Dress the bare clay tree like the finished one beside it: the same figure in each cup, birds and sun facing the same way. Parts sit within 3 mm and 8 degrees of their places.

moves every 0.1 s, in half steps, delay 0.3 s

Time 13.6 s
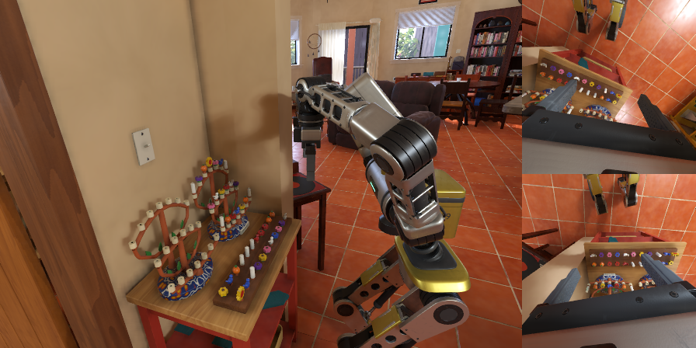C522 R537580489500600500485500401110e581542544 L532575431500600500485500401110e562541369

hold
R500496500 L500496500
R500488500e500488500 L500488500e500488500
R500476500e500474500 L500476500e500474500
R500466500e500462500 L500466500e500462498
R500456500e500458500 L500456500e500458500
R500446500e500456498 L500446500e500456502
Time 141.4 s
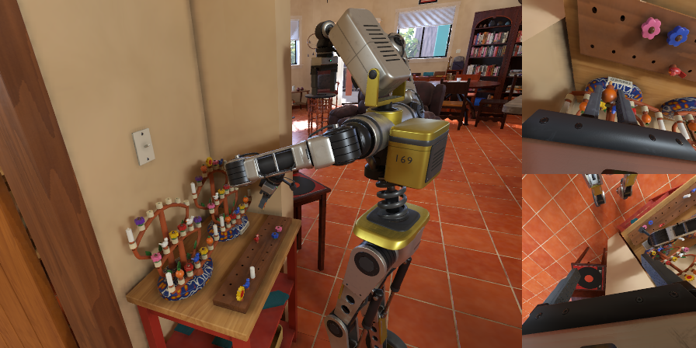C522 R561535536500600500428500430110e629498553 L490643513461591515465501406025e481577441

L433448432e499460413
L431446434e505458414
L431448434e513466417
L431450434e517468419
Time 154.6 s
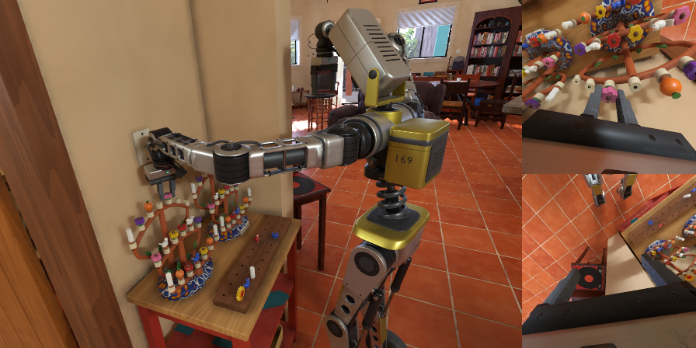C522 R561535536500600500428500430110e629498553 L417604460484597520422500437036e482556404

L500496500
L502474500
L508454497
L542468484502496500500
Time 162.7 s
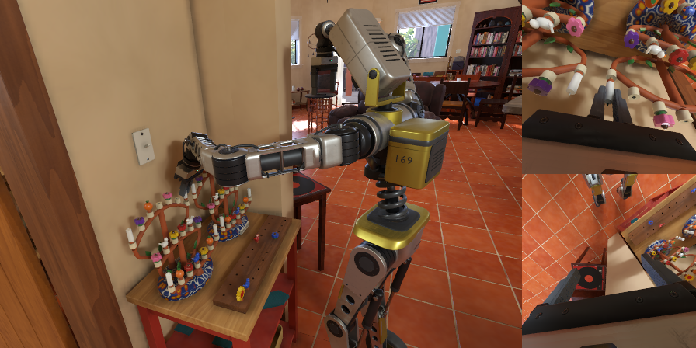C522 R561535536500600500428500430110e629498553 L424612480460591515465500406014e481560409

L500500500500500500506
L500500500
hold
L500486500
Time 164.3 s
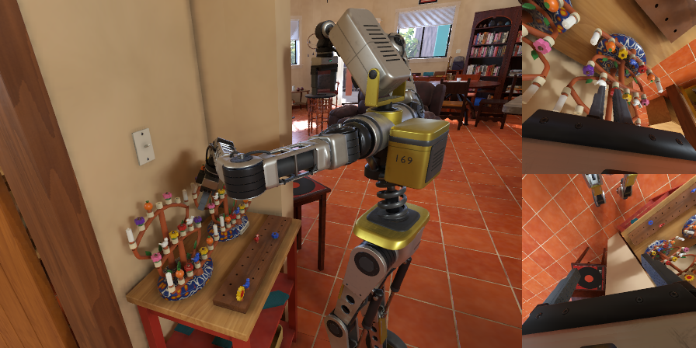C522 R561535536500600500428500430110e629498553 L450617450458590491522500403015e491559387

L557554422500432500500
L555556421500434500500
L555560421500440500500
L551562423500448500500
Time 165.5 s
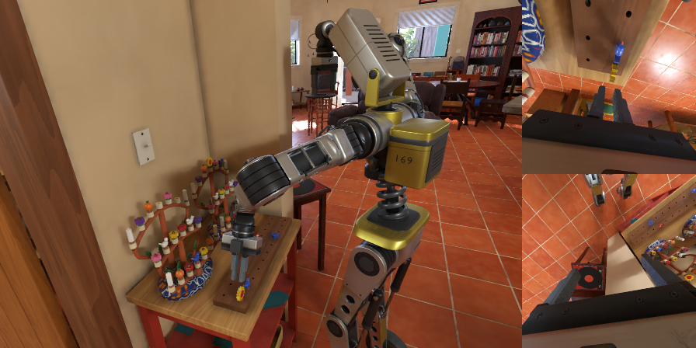C522 R561535536500600500428500430110e629498553 L477652410485591461593500464015e499557377

hold
L500520502500496500500
L500540502500494500500
L500546500500496500500
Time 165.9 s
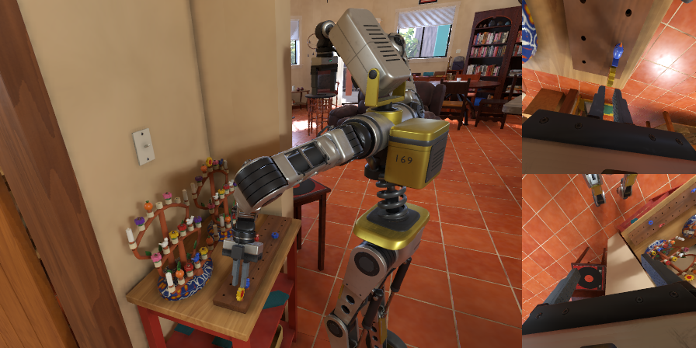C522 R561535536500600500428500430110e629498553 L477654410485591460594500465015e499558378

L500540500
L500528500
L500518500
L500510500
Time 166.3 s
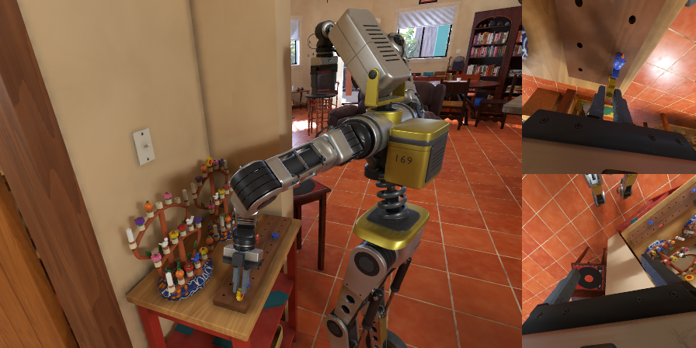C522 R561535536500600500428500430110e629498553 L477663410486591460595500468015e495562382

hold
hold
L500500500500500500493
hold
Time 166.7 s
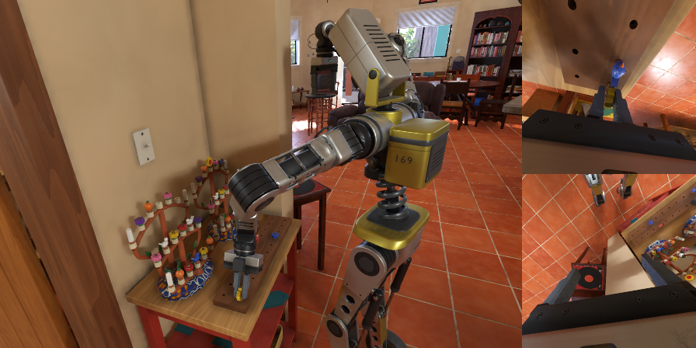C522 R561535536500600500428500430110e629498553 L477665410486591460595500468015e495563383

hold
hold
L500496500
L500474500
L498446502
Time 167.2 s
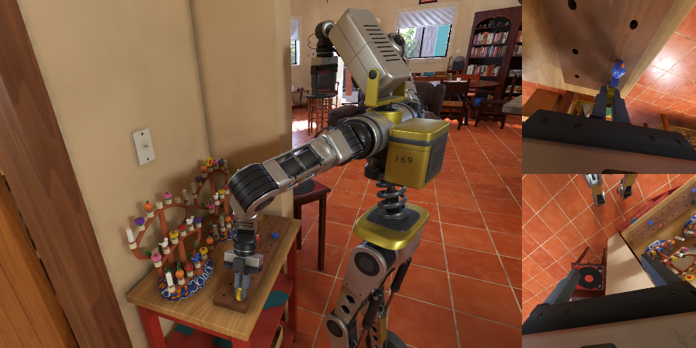C522 R561535536500600500428500430110e629498553 L477665410486591460595500468010e495563383

L485424510
L468414521
L451412529
L442414534
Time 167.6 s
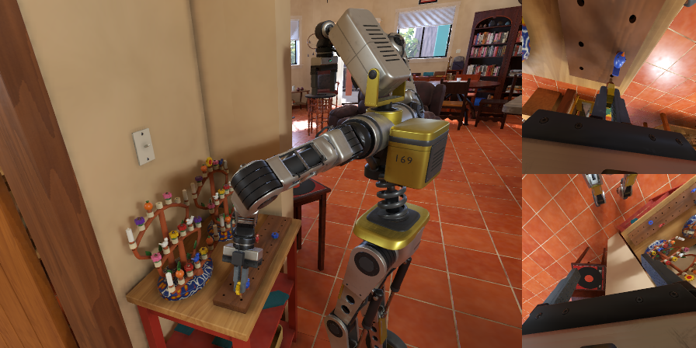C522 R561535536500600500428500430110e629498553 L476655411486591460595501468010e498559379

L436418537
L433422539500502500500
L433422541
L431422541
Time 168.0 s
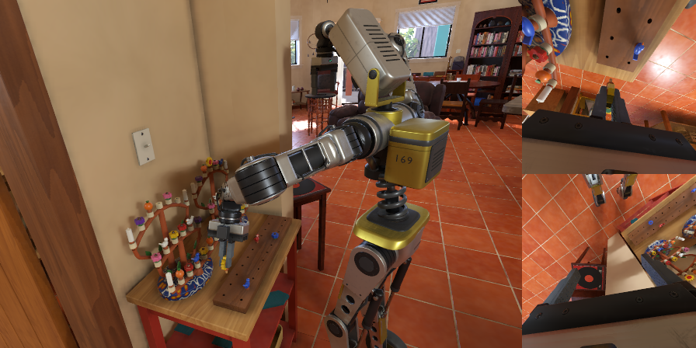C522 R561535536500600500428500430110e629498553 L464637417486591460595500468010e498557379

L431424543500502500500
L429426543
L429428543
L429428543498502500500e461496562
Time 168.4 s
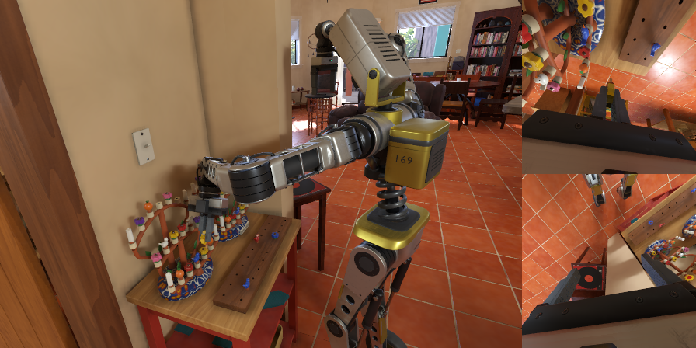C522 R561535536500600500428500430110e629498553 L449620426486591461594500466010e492560386

L427430544
L425430544500502502500
L427434544
L427438542
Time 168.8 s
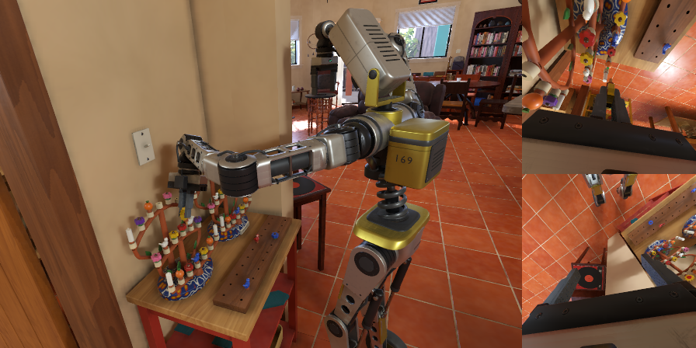C522 R561535536500600500428500430110e629498553 L434604436486591461594499465010e484559400

L431452541
L442468534
L461494522
L481516510
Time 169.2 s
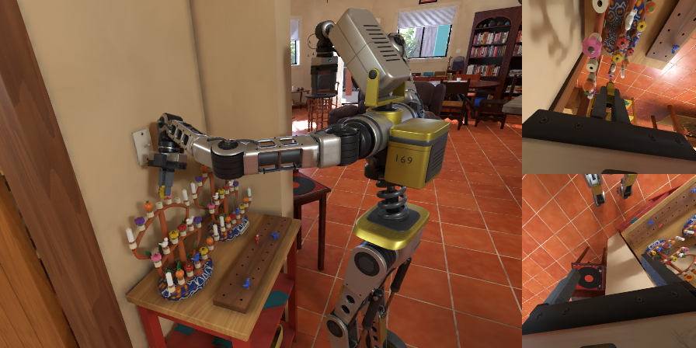C522 R561535536500600500428500430110e629498553 L418591445486591461594499465010e478556419

L492518501
L498508500500502502500
hold
L500500500
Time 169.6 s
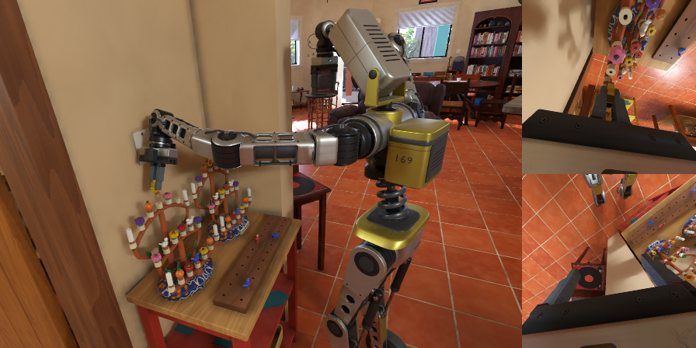C522 R561535536500600500428500430110e629498553 L413592448485591461594500465010e477555427

L498502498
L500514500
L500526500
L500526500
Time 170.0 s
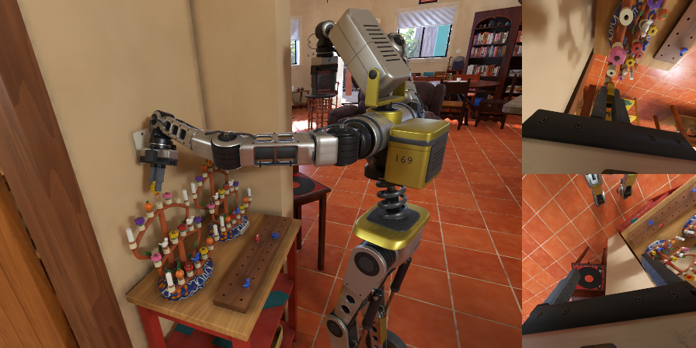C522 R561535536500600500428500430110e629498553 L413592448485591461593500464010e477555426

L500518500
L502510500
hold
hold
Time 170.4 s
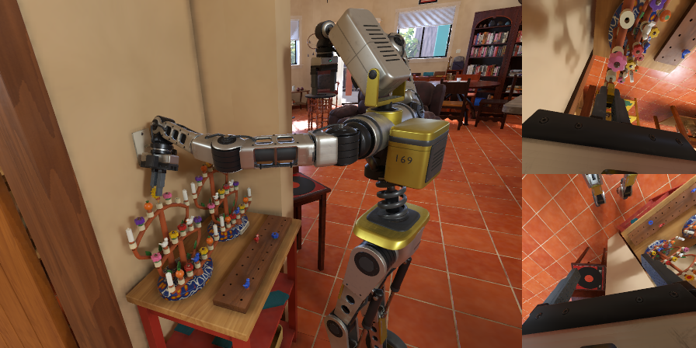C522 R561535536500600500428500430110e629498553 L413597448485591461593500464010e477557425

hold
L500508502
L500516502
L500514500
L500506500500500500505
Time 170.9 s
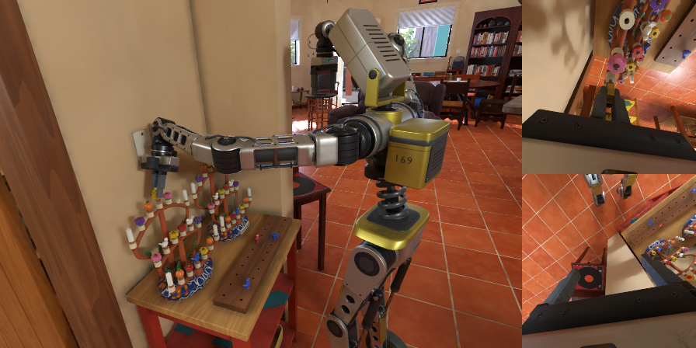C522 R561535536500600500428500430110e629498553 L413598448484591461593500464010e477558425

hold
hold
L500500500
L500496500
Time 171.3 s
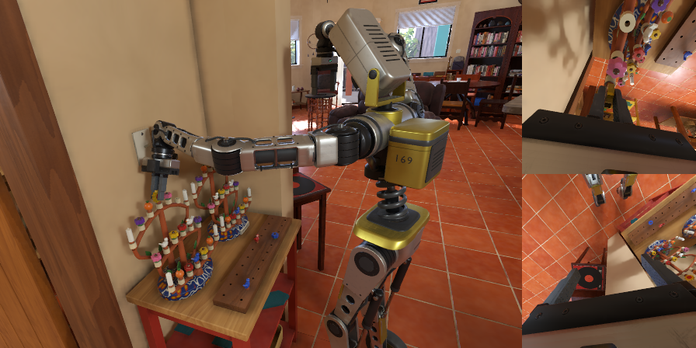C522 R561535536500600500428500430110e629498553 L413600448484591461593500464015e477559425

L500474500
L502450500
L513428495
L527424489e503468476
L553456478502500500500e509478435
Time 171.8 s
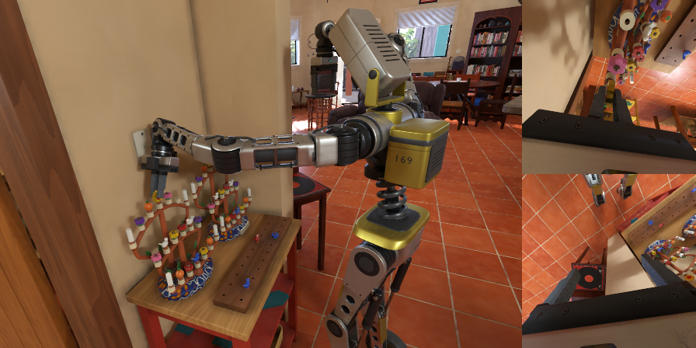C522 R561535536500600500428500430110e629498553 L413594448485591461593500464015e477557426

L578502466502500498506e518496403
L587538461e525510400
L586556465502498496500
L582564469
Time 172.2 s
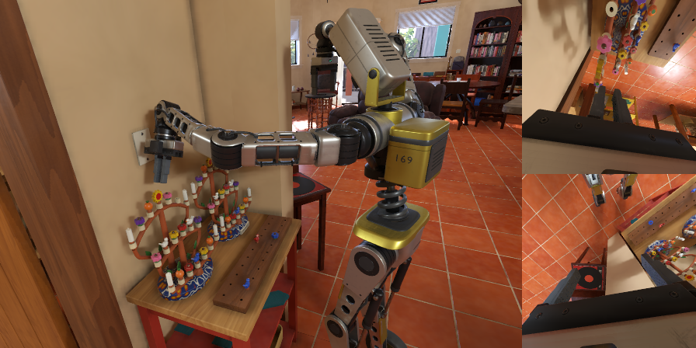C522 R561535536500600500428500430110e629498553 L424585444484591462593501464015e480553413

L578570470502498498500
L574574470504500498500
L571574472504500496500
L569576473504498496500
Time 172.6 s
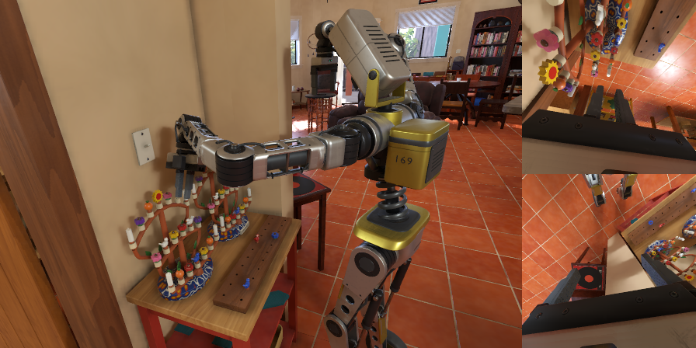C522 R561535536500600500428500430110e629498553 L443600436485592463593501464021e486557396

L569578473
L567580473502498498500
L563580475504500496500
L561580474
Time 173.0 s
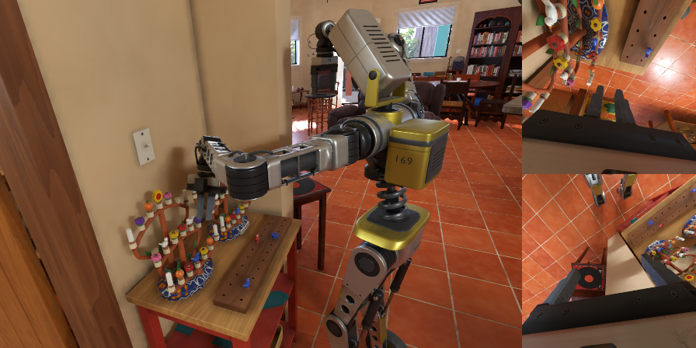C522 R561535536500600500428500430110e629498553 L456615431486593465594501465021e493558384

L561582476502500498500
L559584478
L553584480502500498500
L544576481
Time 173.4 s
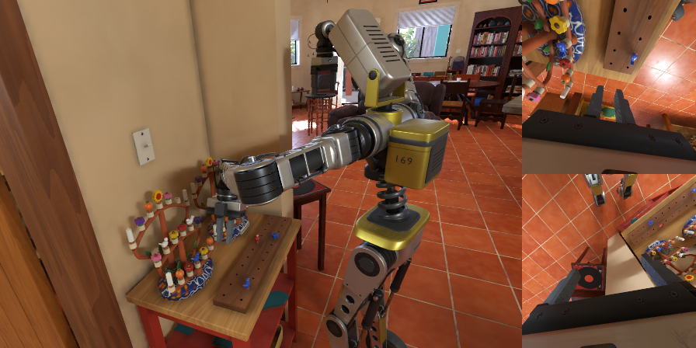C522 R561535536500600500428500430110e629498553 L470632425487593467594500465021e498558379

L536568486502500500500
L523554492
L510540497
L502522498
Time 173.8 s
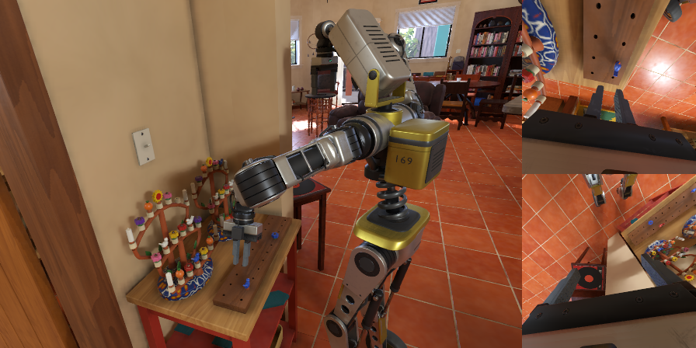C522 R561535536500600500428500430110e629498553 L480649421488594468594500465021e498559379

hold
L500500500
hold
L500504502
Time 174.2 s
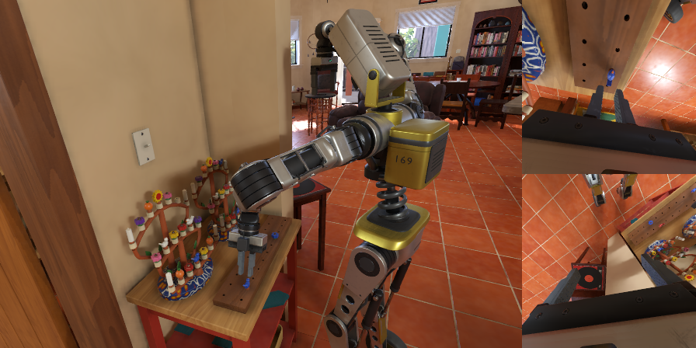C522 R561535536500600500428500430110e629498553 L481654421488594468594500465021e496560381

L500528500
L500554500
L500556500500502500500
L500544500
L500528500
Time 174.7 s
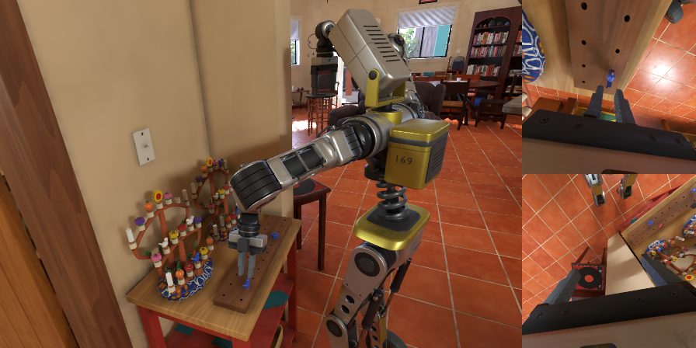C522 R561535536500600500428500430110e629498553 L481658421488594468594500465021e494563383

L500518500
L500510500e495500506
L500504500500500500491e495496506
hold
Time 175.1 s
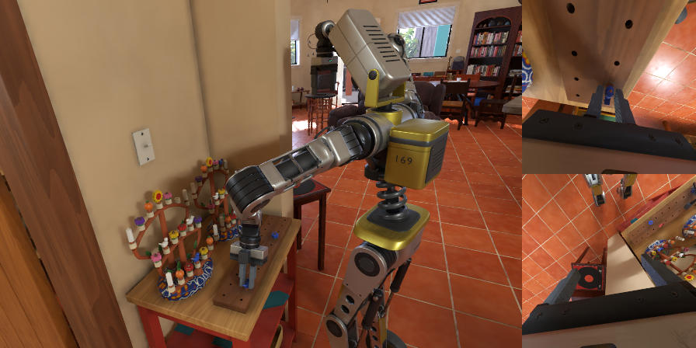C522 R561535536500600500428500430110e629498553 L481667421488594468593500464021e492566386

hold
hold
L500496500
L500474500
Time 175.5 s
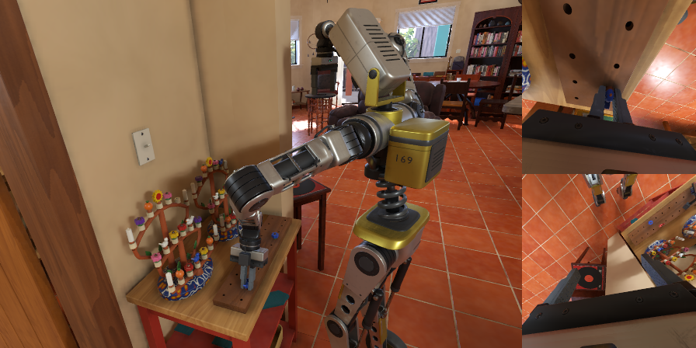C522 R561535536500600500428500430110e629498553 L481668421488594468593500464014e492566387

L496448502500502500500
L483426512500516500500
L467416525500534500500
L452418535500552500500
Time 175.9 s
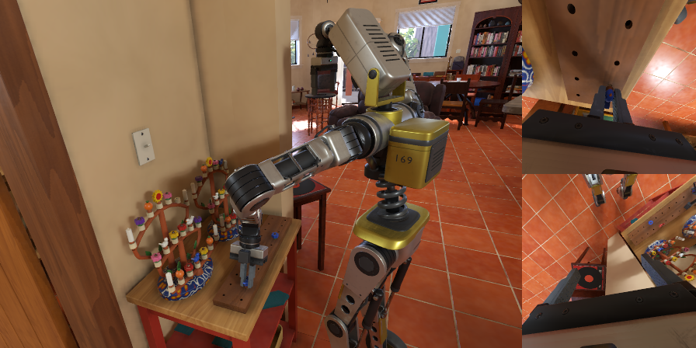C522 R561535536500600500428500430110e629498553 L481662421487594468593500464014e493563385

L443424542500562500500
L443434542500568500500
L448444539500570500500
L454452535500570500500
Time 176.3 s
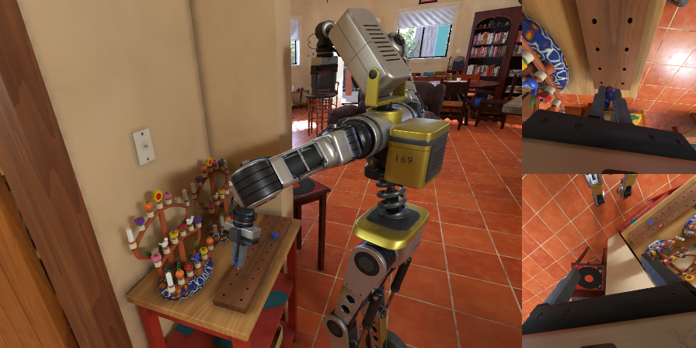C522 R561535536500600500428500430110e629498553 L472645428477594475575500434014e497559380

L458458534500570500500
L460462532500570500500
L464464532500570500500
L467466531500570502500
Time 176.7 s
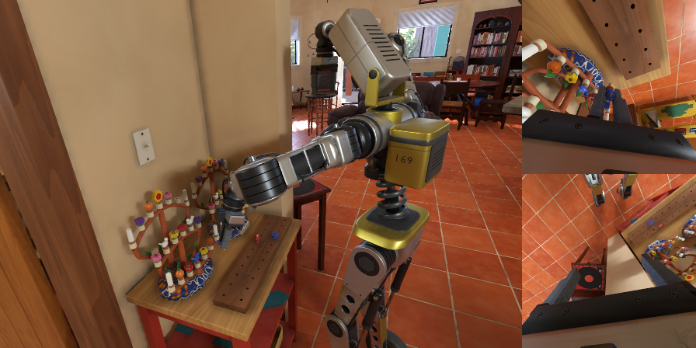C522 R561535536500600500428500430110e629498553 L461634436468594489533501405014e499557377

L467466529500570502500e505502492
L469468529498570500500e502504496
L470468531500570500500e498504502
L470468531500572500500
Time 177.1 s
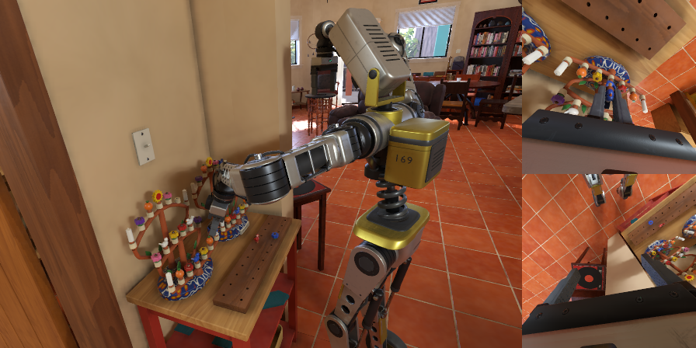C522 R561535536500600500428500430110e629498553 L453626443467594509475500403014e501556376

L471468529500572502500
L471468529500570502500
L469466531500570500500
L466466533500570500500
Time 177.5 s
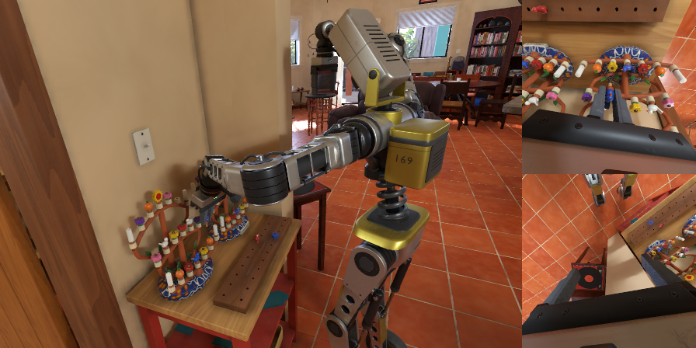C522 R561535536500600500428500430110e629498553 L447620449474594522435500424014e500556377

L464464532500570502500
L460460534500570502500
L456456537498570502500
L447454545498568502500e444498590
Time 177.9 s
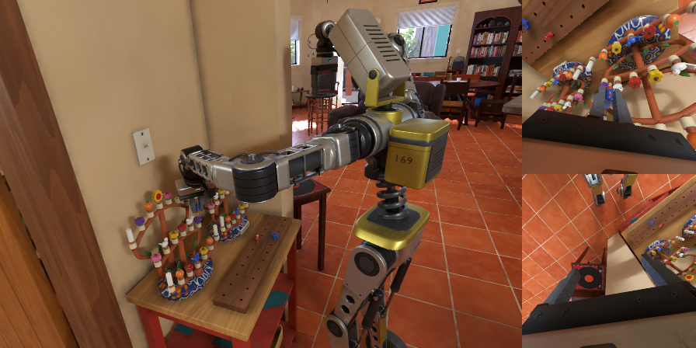C522 R561535536500600500428500430110e629498553 L440612456489594532406500466014e494558384

L441454548500564500500e444490609
L441462544500554500500e453488616
L450476537500540502500e468488609
L467498523500522502500
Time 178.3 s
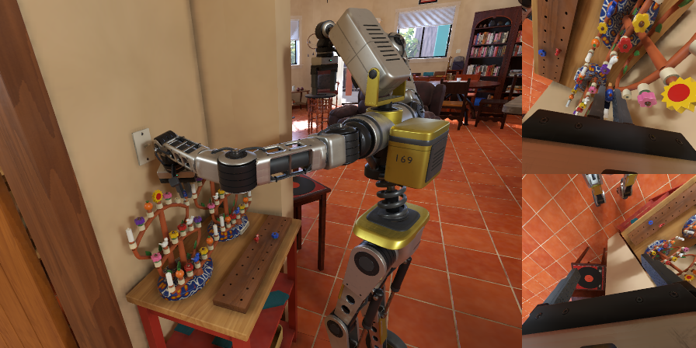C522 R561535536500600500428500430110e629497553 L429602465506594534401501515014e483557402

L483516508498510502500
L492516499
L498508500500500502500
hold
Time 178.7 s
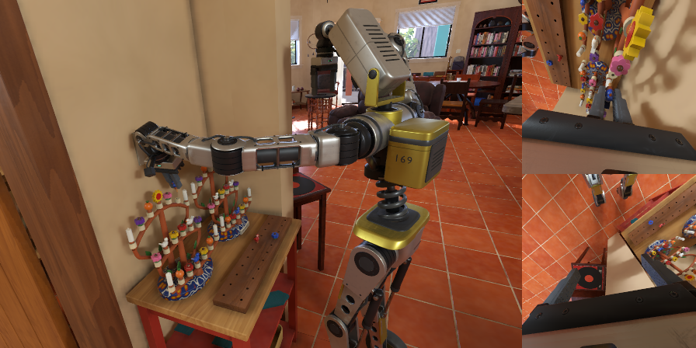C522 R561535536500600500428500430110e629498553 L422600471513594532406501535014e478556419

hold
L498512498500500500500
L498524500
L500526500
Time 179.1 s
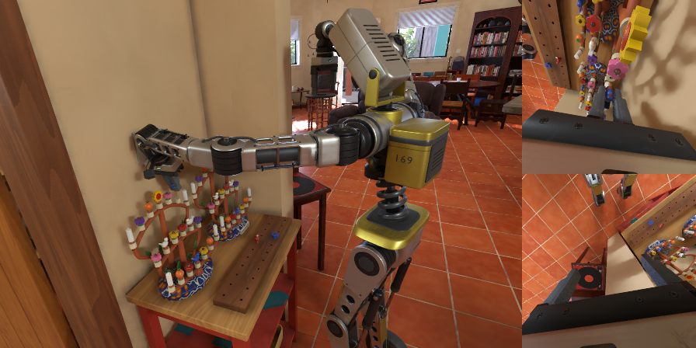C522 R561535536500600500428500430110e629498553 L422601471512594532407500536014e478557419

L500520500
L500510500
hold
L500500500
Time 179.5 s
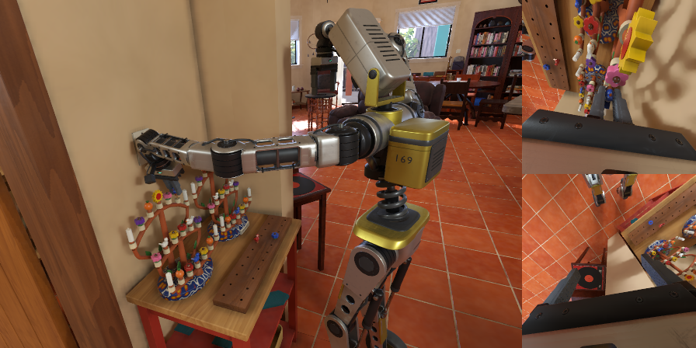C522 R561535536500600500428500430110e629498553 L422606471512594532407500536014e478559419

hold
L500502500
L500508500
L500514500
L500512500
L500506500500500500506
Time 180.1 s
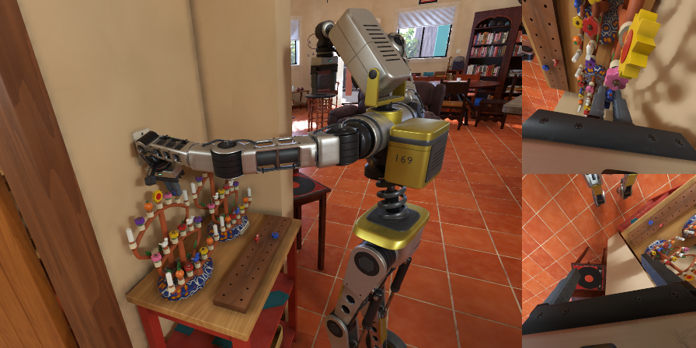C522 R561535536500600500428500430110e629498553 L422607471512594532407500536014e478559419

hold
L500496500
L500476500
L502454498500498500500
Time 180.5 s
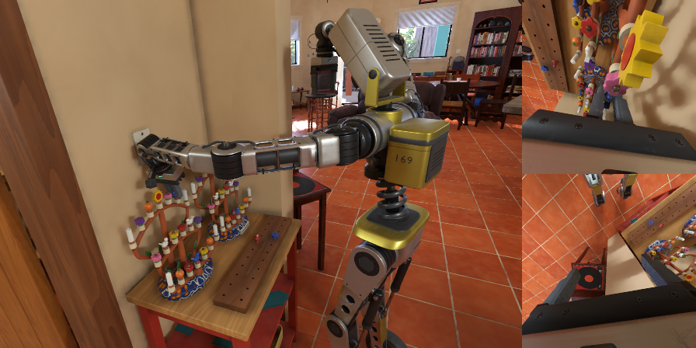C522 R561535536500600500428500430110e629498553 L422609471512594532407500536020e478560419

L518440484504484498500
L532440467508468497500
L543454454512452497500
L549472453514442498500
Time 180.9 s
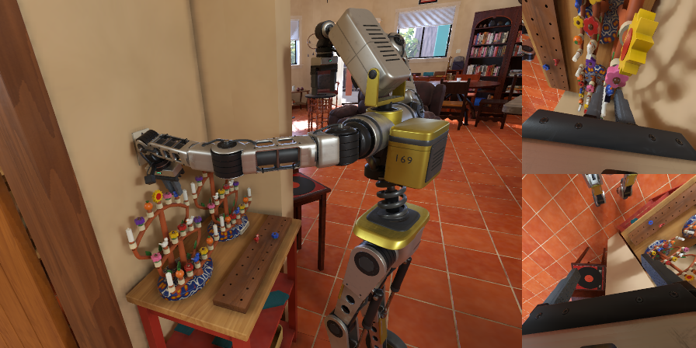C522 R561535536500600500428500430110e629498553 L423601470511594533405500531020e479557415

L547486455514438500500
L539492460516436500540
L532498463516436502540
L530500463516438504540
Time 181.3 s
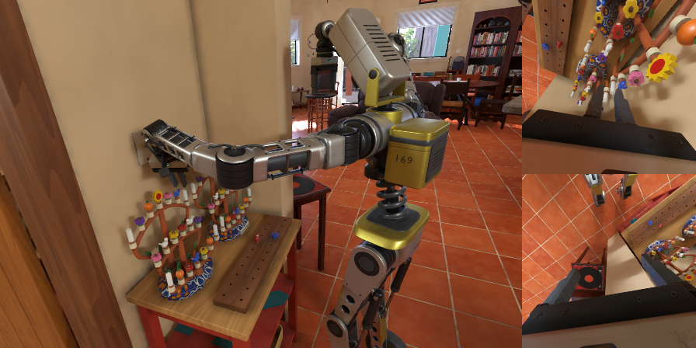C522 R561535536500600500428500430110e629498553 L431594461498591542400499497020e489557390

Re500500498 L530500463515438506540e567500435
L532500461513436507540
L535502457513436509514
L540506450511438509500
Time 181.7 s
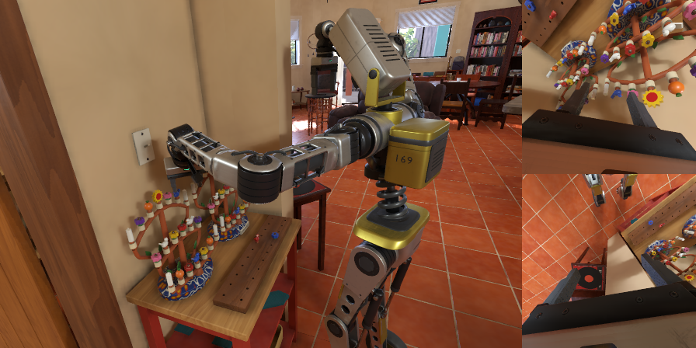C522 R561535536500600500428500430110e629498553 L439593451471584546415500447097e504556374

L544508444509444509500
L544510444507452509500e566502467
L539508454505466507500e555504478
L530504467504478504500
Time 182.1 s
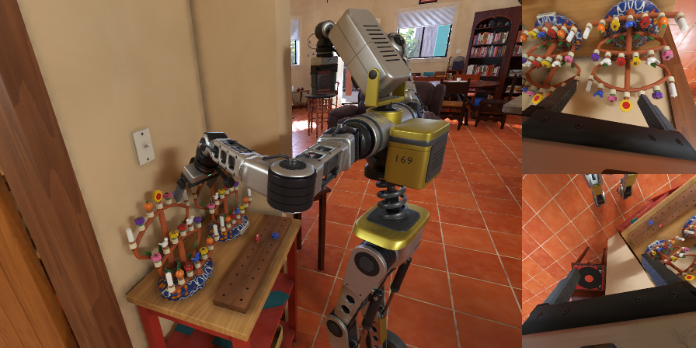C522 R561535536500600500428500430110e629498553 L446594443449578535443500418110e519554364

L516504482500488502500
hold
L500502500
hold
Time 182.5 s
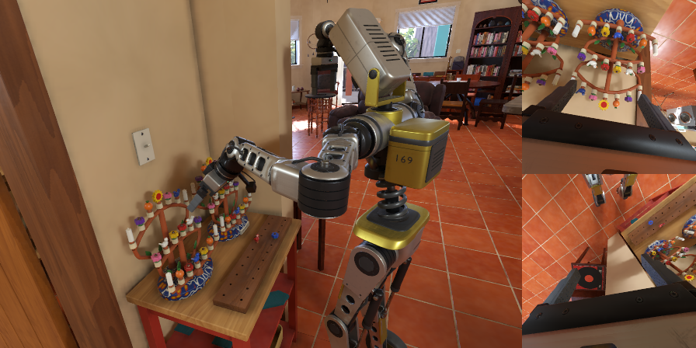C522 R561535536500600500428500430110e629498553 L454595434438574525464500407110e528555360

hold
hold
hold
hold
